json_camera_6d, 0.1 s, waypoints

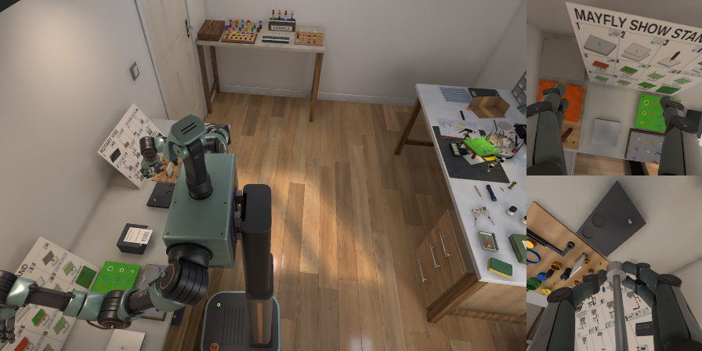R -560 -17 1604, -22 47 85, -75 48 -46, 18, tips 0 -17 144, 12 19 146, -12 17 146. L -783 446 1019, -29 63 72, 1 -75 66, 126, tips 0 75 145, 12 -74 147, -12 -74 147. Base. Camera 1384, 0 -66 -75
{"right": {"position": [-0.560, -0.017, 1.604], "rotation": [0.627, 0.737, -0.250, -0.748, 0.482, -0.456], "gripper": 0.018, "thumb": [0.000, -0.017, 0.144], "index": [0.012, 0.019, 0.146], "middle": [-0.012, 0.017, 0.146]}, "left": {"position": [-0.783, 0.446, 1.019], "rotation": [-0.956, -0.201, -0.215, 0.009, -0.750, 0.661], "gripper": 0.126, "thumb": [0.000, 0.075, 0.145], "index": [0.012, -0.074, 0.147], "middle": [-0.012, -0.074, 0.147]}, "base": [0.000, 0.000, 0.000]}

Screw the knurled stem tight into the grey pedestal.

{"right": {"position": [-0.566, 0.018, 1.617], "rotation": [0.912, 0.409, 0.034, -0.291, 0.703, -0.649], "gripper": 0.004, "thumb": [0.000, 0.001, 0.136], "index": [0.012, 0.003, 0.140], "middle": [-0.012, 0.002, 0.140]}, "left": {"position": [-0.783, 0.446, 1.019], "rotation": [-0.960, -0.191, -0.204, 0.009, -0.752, 0.659], "gripper": 0.126, "thumb": [0.000, 0.075, 0.145], "index": [0.012, -0.074, 0.147], "middle": [-0.012, -0.074, 0.147]}, "base": [0.000, 0.000, 0.001]}
